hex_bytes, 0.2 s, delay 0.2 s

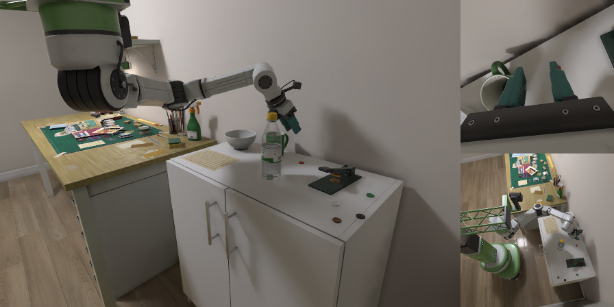R 224 241 928, 51 83 23, 41 0 -91, 39. Camera 370, -1 34 94, 100 4 0

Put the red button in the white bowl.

76E8759957CD78A86F956
